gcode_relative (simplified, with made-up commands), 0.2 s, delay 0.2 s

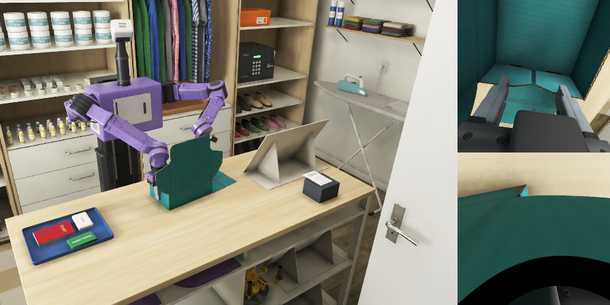R 543 -107 35, 0 0 -100, 2 -100 0, 13. L 536 116 83, 0 0 -100, -100 -2 0, 68. Base. Camera 1768 -795 923, -68 59 -44, 64 77 4

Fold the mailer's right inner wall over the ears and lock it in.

T1 G91 G1 X0.1 Y0.1 Z-4.4 A0.0 B0.0 C0.0 S9.9
T2 G91 G1 X0.0 Y0.0 Z0.0 A0.0 B0.0 C0.0 S68.5
